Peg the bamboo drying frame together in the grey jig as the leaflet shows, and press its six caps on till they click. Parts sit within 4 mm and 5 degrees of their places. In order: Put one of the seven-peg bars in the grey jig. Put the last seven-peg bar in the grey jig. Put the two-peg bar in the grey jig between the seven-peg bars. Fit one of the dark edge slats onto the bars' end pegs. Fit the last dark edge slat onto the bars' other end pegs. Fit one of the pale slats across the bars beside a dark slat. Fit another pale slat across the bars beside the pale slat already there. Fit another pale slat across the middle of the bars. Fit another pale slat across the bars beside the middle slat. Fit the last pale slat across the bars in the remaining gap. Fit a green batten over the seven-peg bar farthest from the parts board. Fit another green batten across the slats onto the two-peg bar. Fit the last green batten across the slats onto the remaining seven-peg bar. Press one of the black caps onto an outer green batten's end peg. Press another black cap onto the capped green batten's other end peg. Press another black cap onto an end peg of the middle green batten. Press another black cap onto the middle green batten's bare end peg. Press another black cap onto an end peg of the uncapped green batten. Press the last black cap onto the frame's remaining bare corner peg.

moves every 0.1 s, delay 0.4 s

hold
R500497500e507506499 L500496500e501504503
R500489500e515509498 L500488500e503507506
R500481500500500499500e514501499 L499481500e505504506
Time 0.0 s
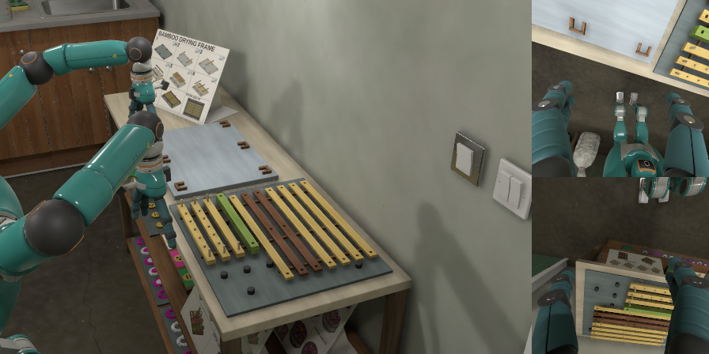C529 R439691528500600500440500580126t500425646i512574647m488574647e411646460 L412691657500600500561500420126t500575645i512426647m488426647e338646660

R500479499e506488499 L499479500e505500504
R500482500500500500500e501482500 L500482500e505499502
R500490501e500487501 L501491500e506504501
R501498501500500501500e501497501 L501500501e505508502
hold
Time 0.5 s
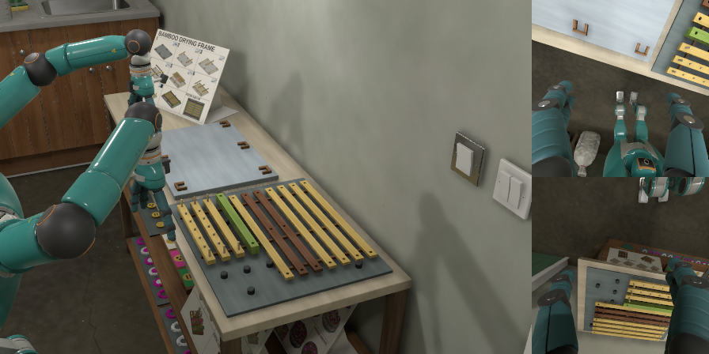C529 R439684528501600500441500580126t500425646i512574647m488574647e416646459 L411683657500600500560500420126t500575645i512426647m488426647e340647662

R500500500
L500499499
hold
hold
R500500499499501500500
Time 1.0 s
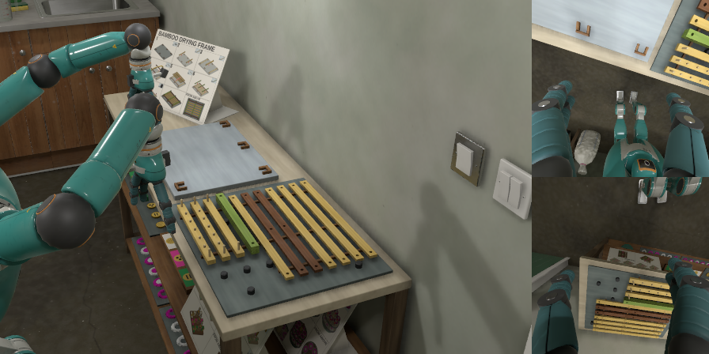C529 R439682528500600500441499580126t500425646i512574647m488574647e416643460 L412682657500600500561500420126t500575645i512426647m488426647e342649663

R501501498499503499500
R502503498499506499500e497497499
R503504497499509499500
R504504495498511498500e493493499
R505506493497513497500e491491498
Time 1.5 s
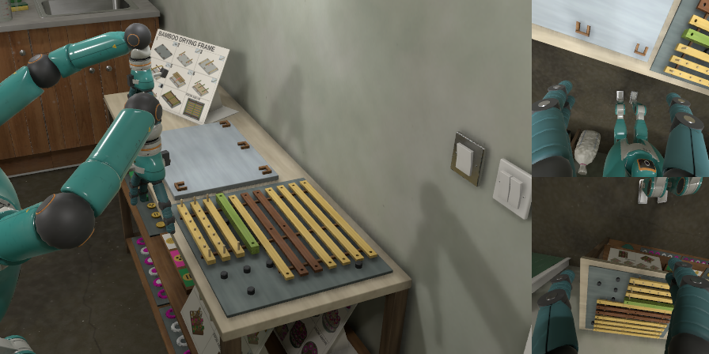C529 R439682527500600499442501582126t500425646i512574647m488574647e416643459 L412682657500600500560500420126t500575645i512426647m488426647e342649663

R505507491497516497500e490491497
R505508488498518497500e489492495
R506508486499520496500e487493494
R506508483499522496500e485493493
R506509480499524496500e484494492
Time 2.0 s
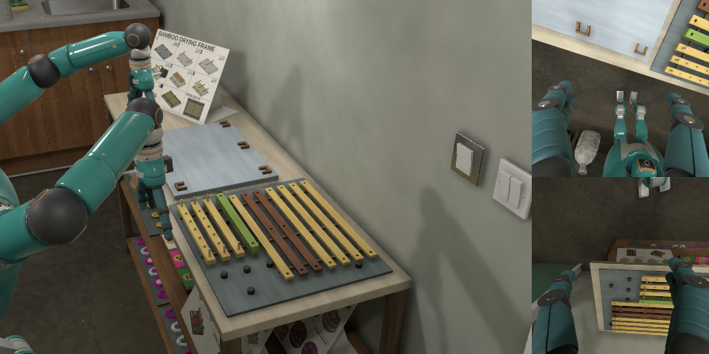C529 R441685524503600495462506592126t500425646i512574647m488574647e412640459 L412681657500600500560500420126t500575645i512426647m488426647e342649663

R505509478500525496500e483495491
R504510477501526496500e482497490
R503512476501526497500e481499489
R502513475502526498500e481501488
R500513475503526498500e481503487
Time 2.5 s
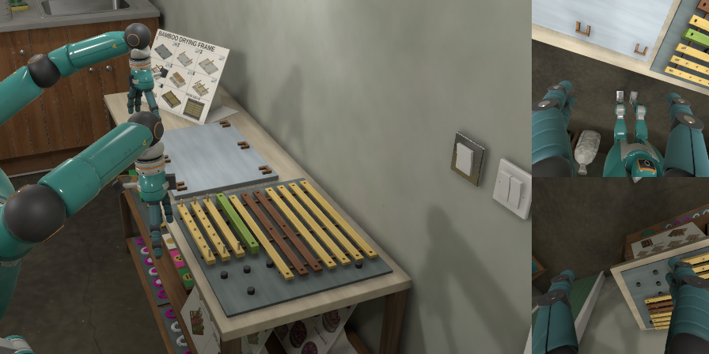C529 R445690513508599491509509599126t500425646i512574647m488574647e404636454 L412681657500600500560500420126t500575645i512426647m488426647e342649663

R499513476504526498500e481505486
R497515478504524499500e482507486
R496516480505522500500e483508487
R495515483505521500500e484508488
R494514485504519501500e486509490
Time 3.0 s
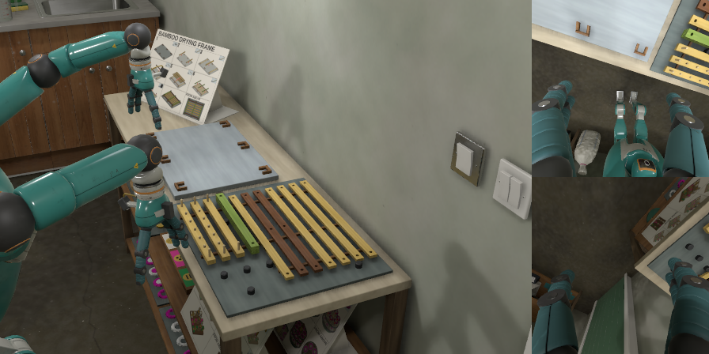C529 R445697501508599492551503586126t500425646i512574647m488574647e394637447 L412681657500600500560500420126t500575645i512426647m488426647e342649663

R494514488504516501500e488509491
R495513491504514501500e490509492
R496510493504511501500e492507494
R496508495503508501500e494506496
R497505497502505501500e496504497
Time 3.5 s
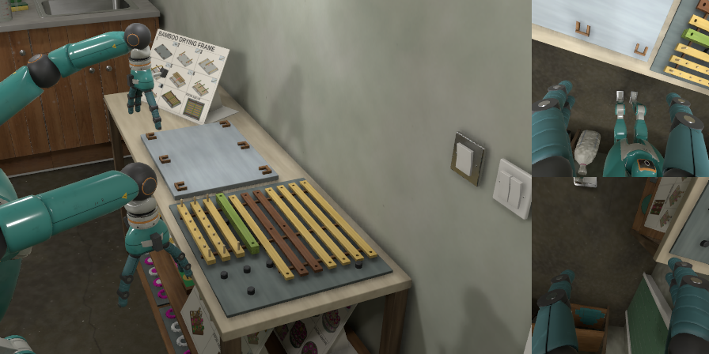C529 R442705492505600498579497561126t500425646i512574647m488574647e385642441 L412682657500600500560500420126t500575645i512426647m488426647e342649663

hold
R500500500500501500500
hold
hold
Rt500507500i500493500m500493500 L495501500
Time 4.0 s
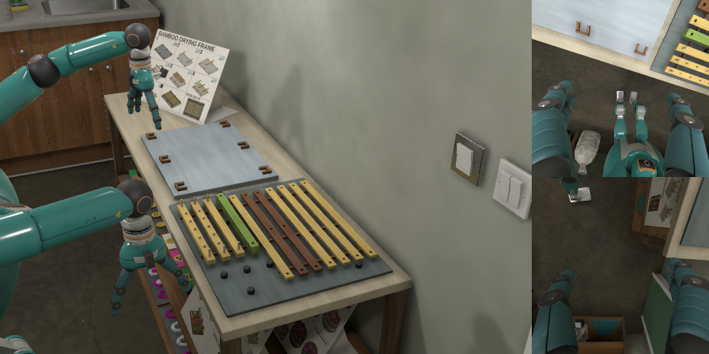C529 R441709490503600502587496549126t500425646i512574647m488574647e382645439 L412681657500600500560500420126t500575645i512426647m488426647e342649663

Rt500512500i500488500m500488500 L487502501
Rt500511500i500489500m500489500 L476503503e476499516
Rt500509499i500490499m500490499 L467504504
Rt500507500i500489500m500489500 L457506504
Rt500506500i500489500m500489500 L450507505
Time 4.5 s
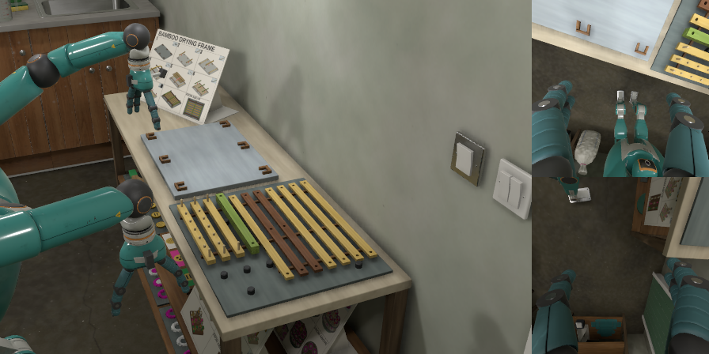C529 R441709490504600502587496549113t500434646i512564647m488564647e382645439 L408682657500600500560500420126t500575645i512426647m488426647e339650665

Rt500506500i500488500m500488500 L447507505
Rt500507500i500489500m500489500 L446508505
Rt500507500i500489500m500489500 L447507505
Rt500508500i500488500m500488500 L447507505
Rt500509500i500488500m500488500 L447507505
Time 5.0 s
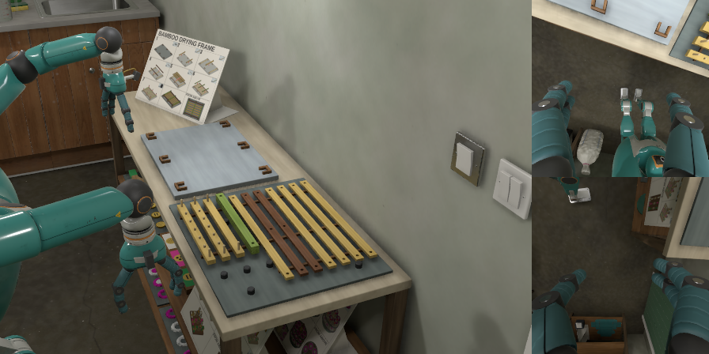C529 R441709490503600502587496549086t500445646i512548647m488548647e382645439 L383686660500600500560500420126t500575645i512426647m488426647e317651676

Rt500509500i500488500m500488500 L447508505
Rt500509500i500488500m500488500 L447508505
Rt500510500i500488500m500488500 L447507505
Rt500512500i500494500m500494500 L447507505
Rt500512500i500495500m500495500 L447507505500500501500
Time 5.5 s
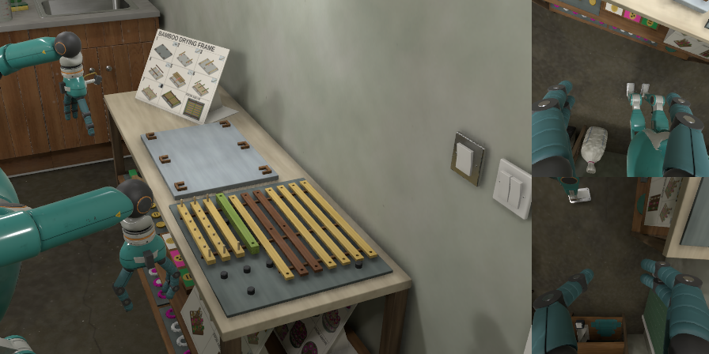C529 R441709490504600502587496549057t500457646i512531647m488531647e382645439 L354690662500600500560500420126t500575645i512426647m488426647e287654680

Rt500513500 L447507505
Rt500503499i500495499m500495499 L449507504e447505470
Rt500511496i500490497m500490497 L454507504
Rt500503499i500498499m500498499 L462506504
Rt500510498i500496499m500496499 L473504503
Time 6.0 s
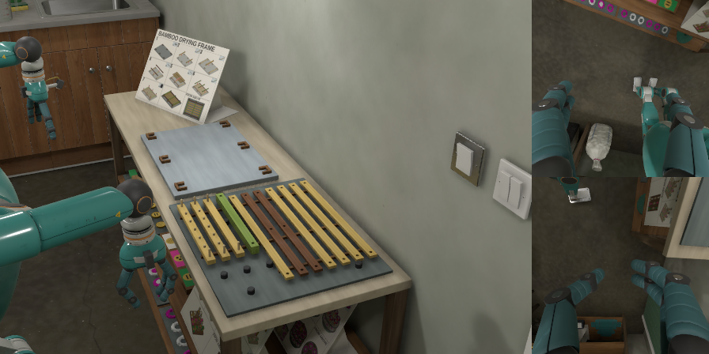C529 R441709490504600502587496549032t500473646i512522647m488522647e382645439 L328694665500600500560500420126t500575645i512426647m488426647e255655669

Rt500499502i500505502m500505502 L484502502
L493501501
Ri500504501m500504501
L500500500
hold
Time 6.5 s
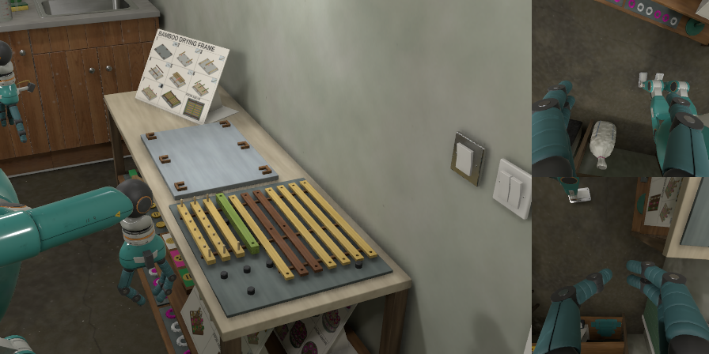C529 R441709490504600502587496549017t500482644i512516646m488516646e382645439 L310696667500600500560500420126t500575645i512426647m488426647e238658656

hold
B502502500
B505505499
B508509498
B511512498
B514516497
B517519497
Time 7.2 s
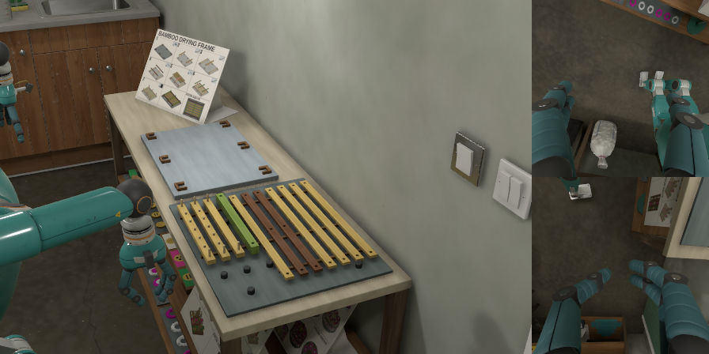C529 R441709491504600502587496549025t500479646i512520647m488520647e382645440 L310696667500600500560500420126t500575645i512426647m488426647e238658657

B520522496
B523525495
R500500501 B526528495
B528530495
B530532494
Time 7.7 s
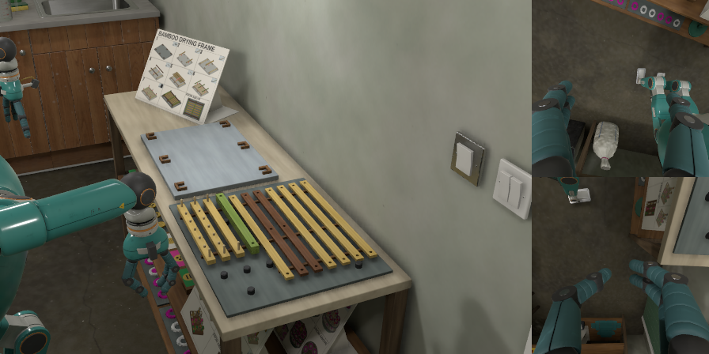C529 R441709500504600502588496548025t500479646i512520647m488520647e382645451 L312696678500600500560500420126t500575645i512426647m488426647e240658670

B531534494
B532536494
B534537493
B535538493
B535538493
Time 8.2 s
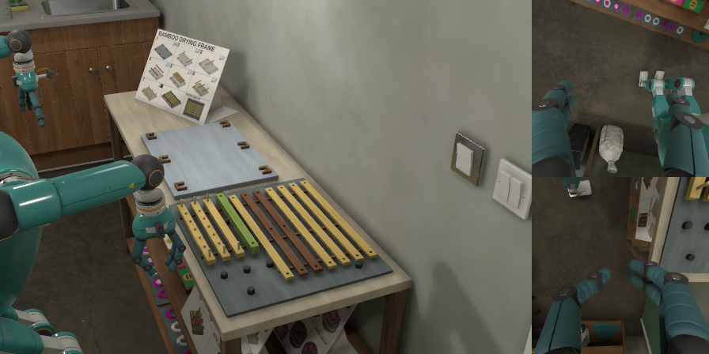C529 R443709521504600502589496546025t500479646i512520647m488520647e383645473 L317696702500600500558500418126t500575645i512426647m488426647e246658695

B535538493
B536538493
B535538493
B534538493
B533537494
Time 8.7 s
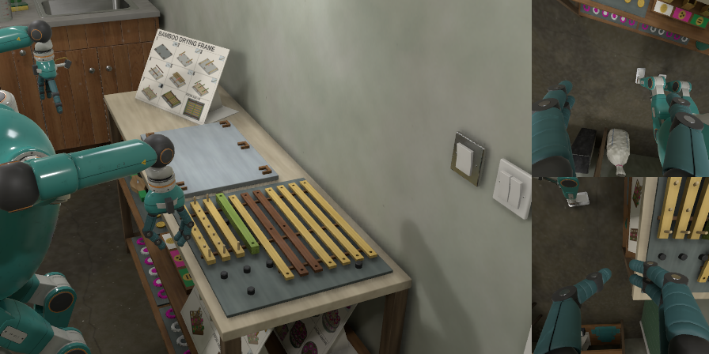C529 R445709544504600502590496544025t500479646i512520647m488520647e384645498 L324696727500600500556500417126t500575645i512426647m488426647e252658724

B532535494
B530533494
B529530494
B527528495
B524526495
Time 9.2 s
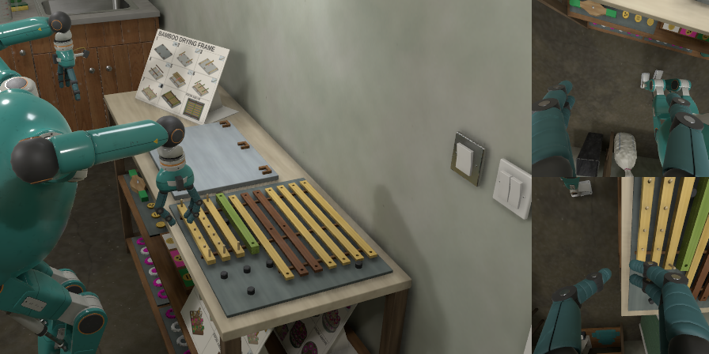C529 R447709568504600502591496542025t500479646i512520647m488520647e385645524 L331696755500600500554500416126t500575645i512426647m488426647e260658753

B521524496
B518520496
B515517497
B512514498
B509510498
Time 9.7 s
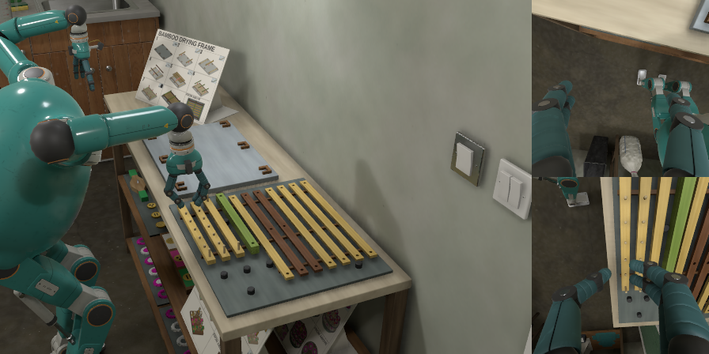C529 R450709586504600502592496540025t500479646i512520647m488520647e387645543 L338696776500600500552500415126t500575645i512426647m488426647e266658774

B506506499
hold
hold
hold
hold
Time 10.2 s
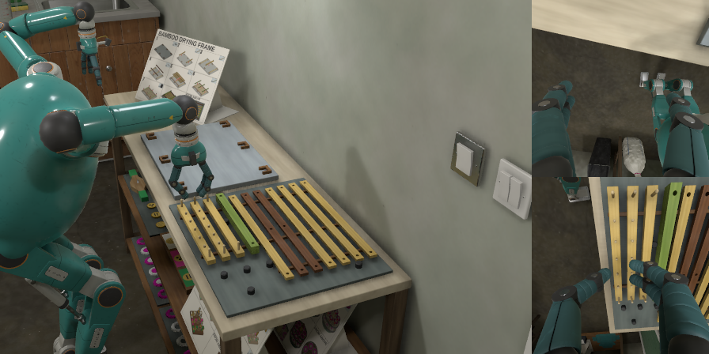C529 R451709596504600502592496539025t500479646i512520647m488520647e388645551 L341696786500600500551500414126t500575645i512426647m488426647e269658783

hold
hold
hold
R500505499
R500512497
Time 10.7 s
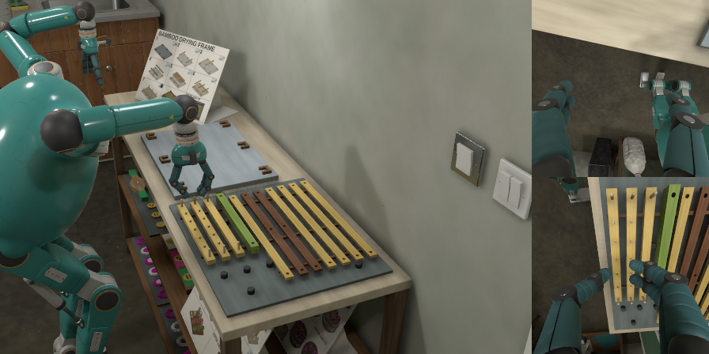C529 R451709596504600502592496539025t500479646i512520647m488520647e388645551 L341696786500600500551500414126t500575645i512426647m488426647e269658783

R499524494
R500533492500501500500
R499537492
R499536493500501499500
R500526495
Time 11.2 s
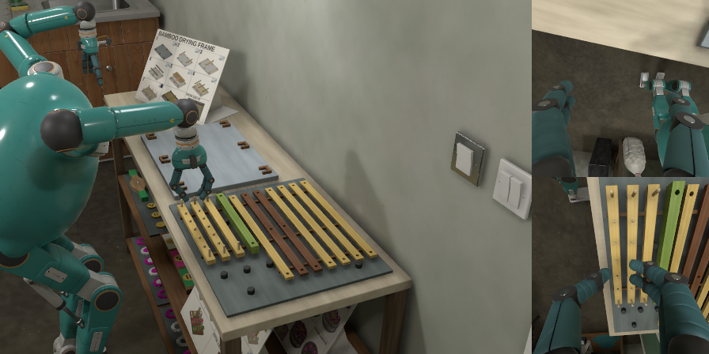C529 R451714594504600502592496539025t500479646i512520647m488520647e388644552 L341696786500600500551500414126t500575645i512426647m488426647e269658783

R500516497e504503499
R500508499500500500500
hold
hold
hold
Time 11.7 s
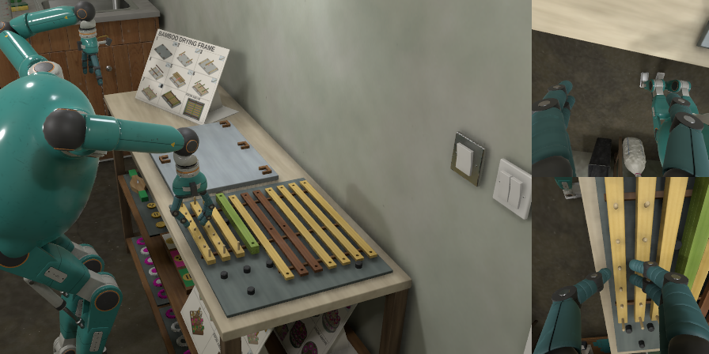C529 R451730591504600501593496538025t500478646i512520647m488520647e390644552 L341696786500600500551500414126t500575645i512426647m488426647e269658783

R499502499
R500504499
R500507500
R500508500
R497505499
R494502498
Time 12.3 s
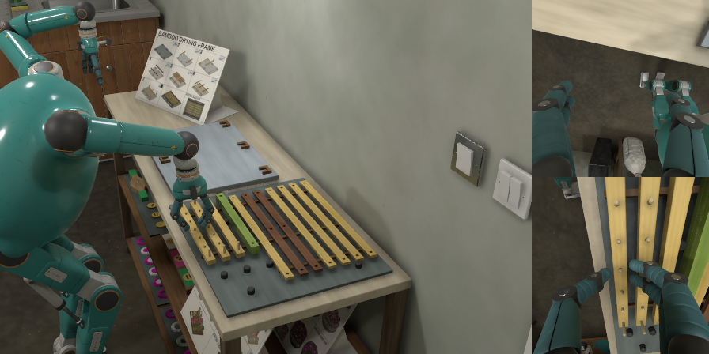C529 R451732590504600501592496538025t500478646i512520647m488520647e390645552 L341696786500600500551500414126t500575645i512426647m488426647e269658783

R496504498
R500506500
R502505501
R501502500
hold
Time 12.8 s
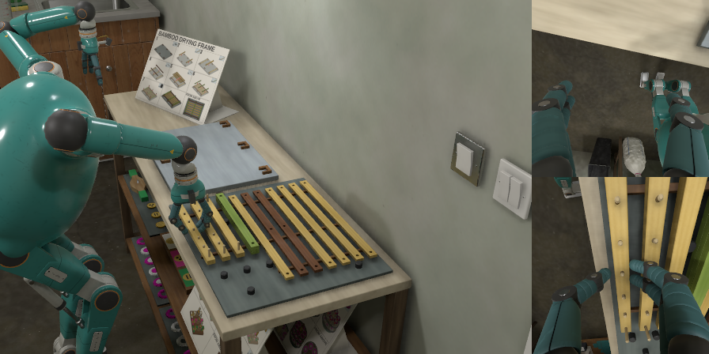C529 R449734590504600501592496538025t500478646i512520647m488521647e390644552 L341696786500600500551500414126t500575645i512426647m488426647e269658783

hold
Rt500504500i500496500m500496500
Rt500505500i500495500m500495500
Rt500505500i500495500
Rt500501500i500495500m500501500
Rt500511496i500493497m500492497
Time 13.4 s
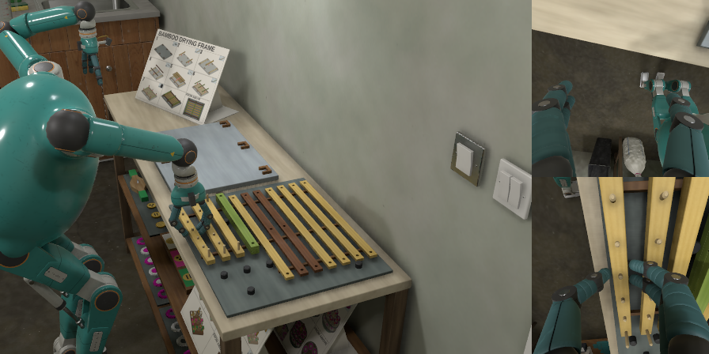C529 R450736590504600501593496538023t500479646i512520647m488520646e391644552 L341696786500600500551500414126t500575645i512426647m488426647e269658783

Rt500521490i500485493m500484493
R500499500t500529484i500479490m500477490
R500494500t500527485
R500488500t500527486i500479491
R499477501
R499467504e489501499
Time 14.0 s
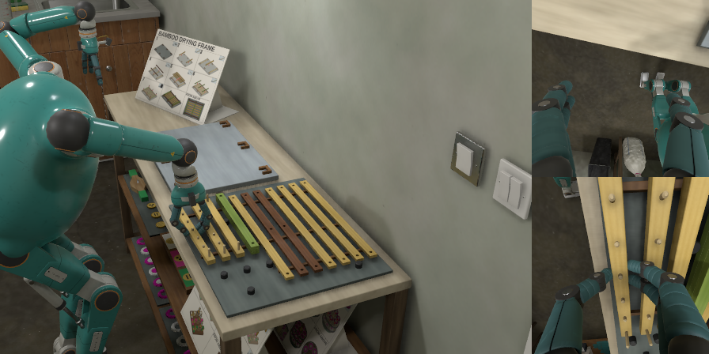C529 R450736590504600501593496538016t500483645i512516646m488517646e391644552 L341696786500600500551500414126t500575645i512426647m488426647e269658783

R497466519499495500500e498503498
R495471535499489500500
R494483546500487501500
R494493551500486501500
R494499553500486500500
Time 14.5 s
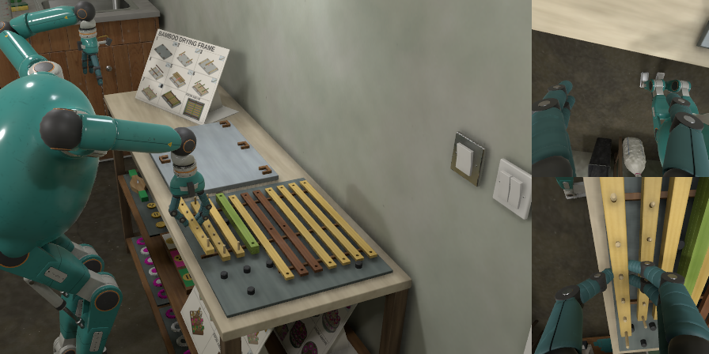C529 R449723594504600501591495540016t500484645i512516646m488517646e387644551 L341696786500600500551500414126t500575645i512426647m488426647e269658783

R493500553500486500500
R493500553501486501500
R494500553501486501500
R494500553500485500500
R494500554500485500500
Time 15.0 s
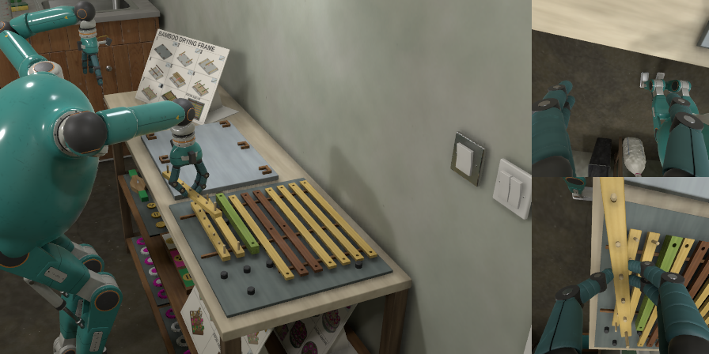C529 R446718621504600501578496562016t500484645i512516646m488517646e408648555 L341696786500600500551500414126t500575645i512426647m488426647e269658783

R494500554501486500500e555525547
R494500554501486500500
R494500554500486500500
R493500554500486500500
R493500554501486500500
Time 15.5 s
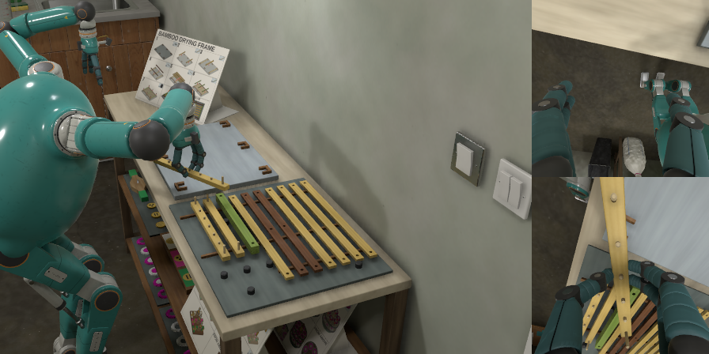C529 R443718648502600503561497580016t500484645i512516646m488517646e441662574 L341696786500600500551500414126t500575645i512426647m488426647e269658783

R493500554501486500500
R494500553500485500500
R494499554500485499500
R493500554501486500500e502501556
R493500554501486500500
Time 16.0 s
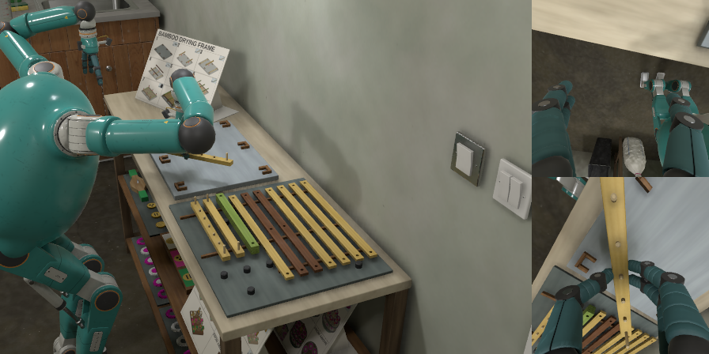C529 R439718677501600503538497593016t500484645i512516646m488517646e458671607 L341696786500600500551500414126t500575645i512426647m488426647e269658784

R494499554501486500500
R493500554501486500500
R493500554501486500500
R494499553501486500500
R494499554501486500500
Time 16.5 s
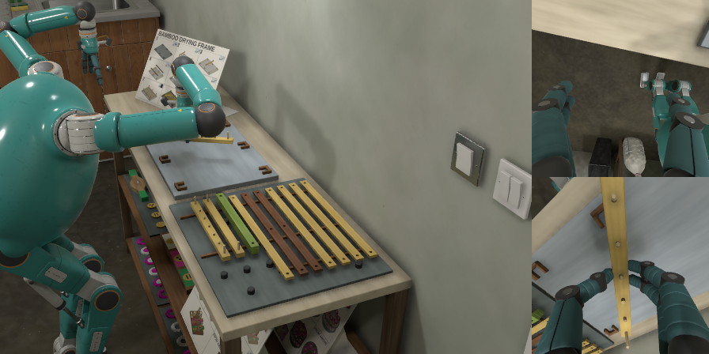C529 R435718707500600503511497599016t500484645i512516646m488517646e459673638 L341696786500600500551500414126t500575645i512426647m488426647e269658783

R494500554501486499500
R493503554501486499500
R494508550501486500500
R496518537501488500500e477504529
R498527523502490500500
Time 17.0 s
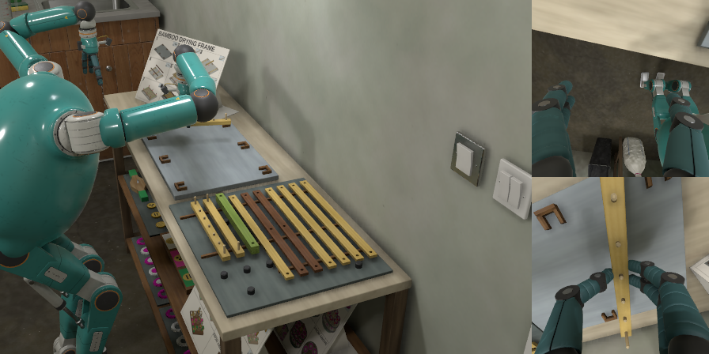C529 R431719739499600503482497598016t500484645i512516646m488517646e449673665 L341696786500600500551500414126t500575645i512426647m488426647e269658783

R500524511
R501516504
R501507501
hold
R500500499t500526487i500478490
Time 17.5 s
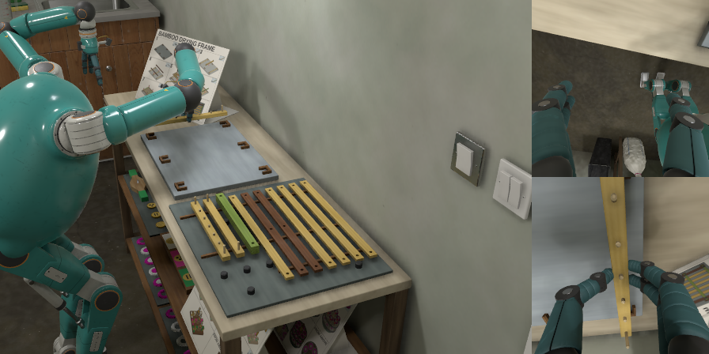C529 R429728756498600503464496593016t500484645i512516646m488517646e438676680 L341696786500600500551500414126t500575645i512426647m488426647e269658784

hold
R500500500
R499503500500501501500
R497506500500502502500
R497510500500501502500
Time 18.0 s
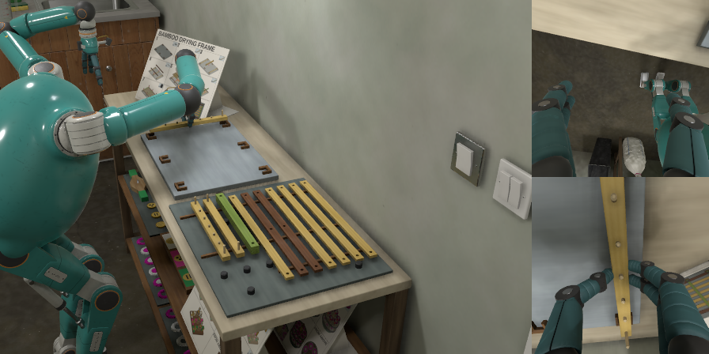C529 R429730756498600504464496593016t500484645i512516646m488517646e438678680 L341696786500600500551500414126t500575645i512426647m488426647e269658784

R499511500
R501508500
R501503500
R501502500500500499500
R501504500500500498500
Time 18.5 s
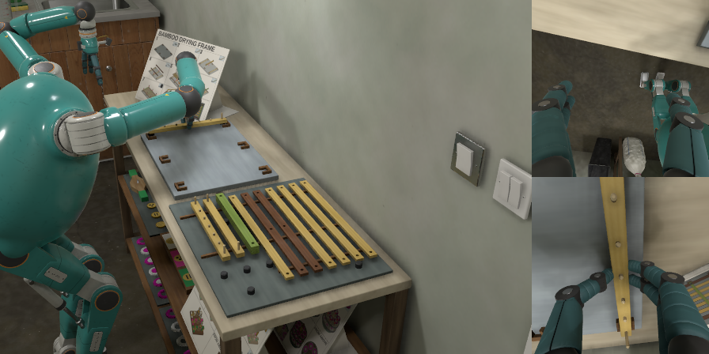C529 R428734756496600504465495594016t500484645i512516646m488517646e438680679 L341696786500600500551500414126t500575645i512426647m488426647e269658784

R500503500501500498500
hold
hold
Rt500520491i500483493m500483494
Rt500507497i500494498m500494498
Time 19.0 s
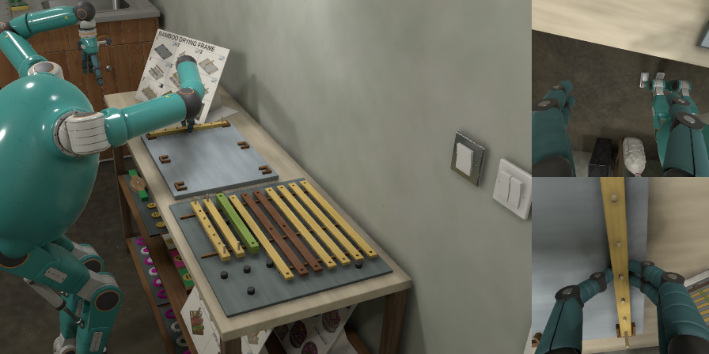C529 R429736756498600504465495594016t500484645i512516646m488517646e439681679 L341696786500600500551500414126t500575645i512426647m488426647e269658784

Rt500499500i500501500m500501500
Rt500498500i500502500m500502500
Rt500497500i500503500m500503500
Rt500497500
hold
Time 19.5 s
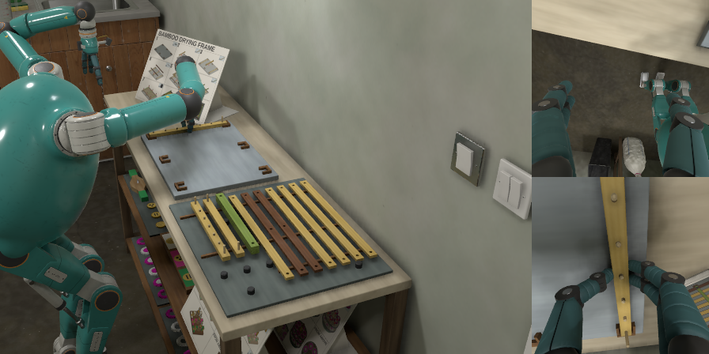C529 R429736756498600505465495594018t500483645i512517646m488518646e439681679 L341696786500600500551500414126t500575645i512426647m488426647e269658784

Rt500497501m500500499
Rt500497501
Rm500499500
Rt500497501
Rt500497501
Rt500496501
R500500500t500497501i500499500m500499500
R500495500t500498501
R500488499500501500500
R501477495500502500500t500501500
R503470487500505500500
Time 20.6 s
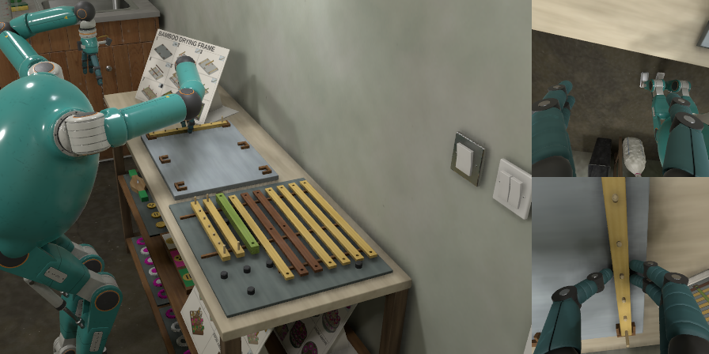C529 R429736756498600505465495593023t500480645i512520647m488520646e439681679 L341696786500600500551500414126t500575645i512426647m488426647e269658784

R506473470500509500500i500501500e520484476
R508481455499512500500m500501500
R511491447499514500500t500499500
R511498445499514500500
R511500445499514501500
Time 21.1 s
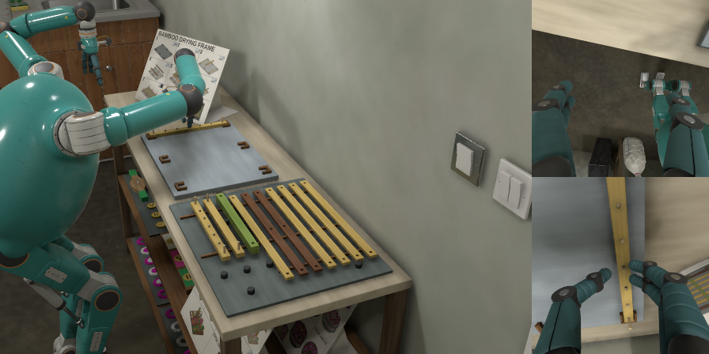C529 R430724750499600505472495596023t500479645i512520646m488520646e443675673 L341696786500600500551500414126t500575645i512426647m488426647e269658783

R510501445499515501500
R510501444499515500500e515497447
R511501445499514500500
R511500445499514501500
R510501445499514501500
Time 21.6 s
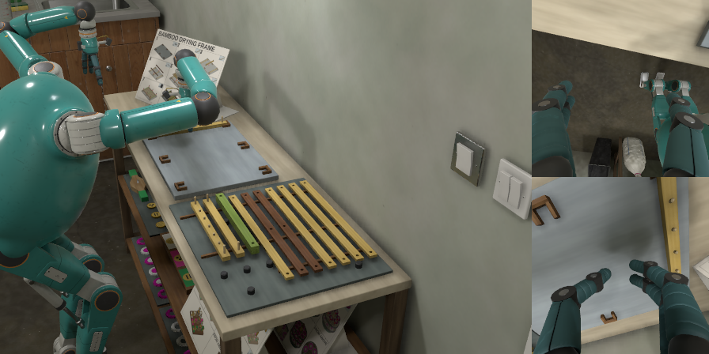C529 R435722724500600505495495600025t500478645i512520647m488520646e457676647 L341696786500600500551500414126t500575645i512426647m488426647e269658783

R510500445499515500500
R510500446499515500500
R510500446499514501500
R510500446500514501500
R511500446500514500500
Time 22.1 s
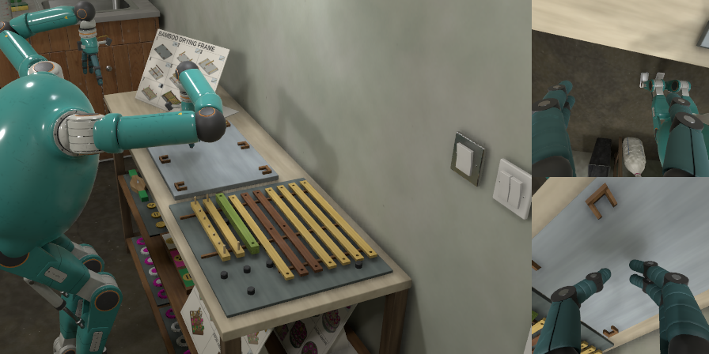C529 R441722691502600505525495597025t500478645i512520647m488521646e460674617 L341696786500600500551500414126t500575645i512426647m488426647e268658783

R510500446499514500500
R510500446499514500500
R510500446499514500500
R510500446499514501500
R510500447500514501500
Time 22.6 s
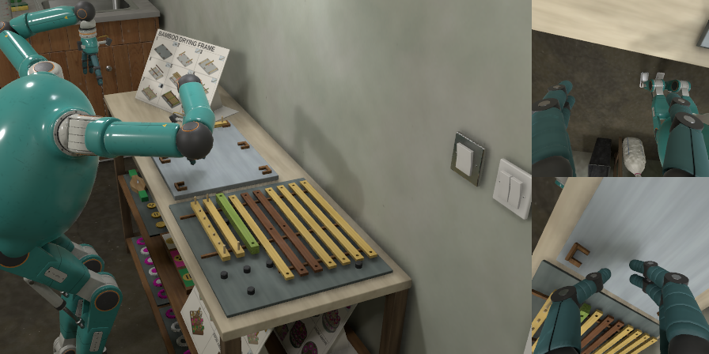C529 R447721664502600504548495588025t500478645i512520647m488521646e449668584 L341696786500600500551500414126t500575645i512426647m488426647e268658783

R511499447500514500500e448473469
R511499446500514500500e449477475
R510500446500514500500e452481481
R510500446499515500500
R511501447499515500500
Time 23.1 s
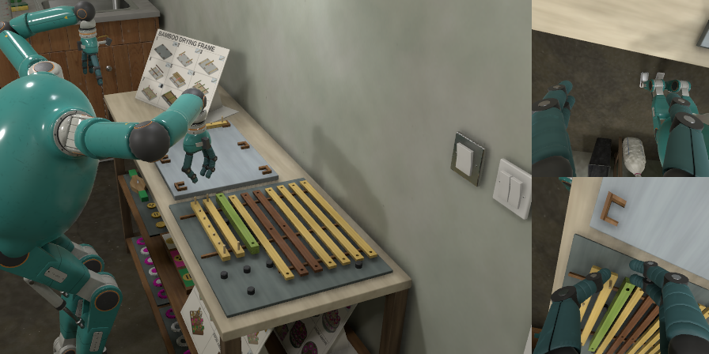C529 R453721631503600503571496570025t500478645i512520647m488521646e423653561 L341696786500600500551500414126t500575645i512426647m488426647e269658783

R511504449500514500500
R508514459500512500500
R505523472499510500500
R503522486499508500500
R502516495500505500500
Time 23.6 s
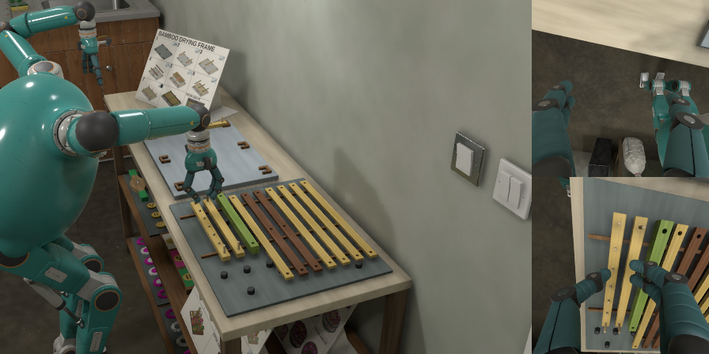C529 R458722602503600502587496548025t500478645i512520647m488521646e401644554 L341696786500600500551500414126t500575645i512426647m488426647e268658783

R500508500
hold
hold
R500500500
hold
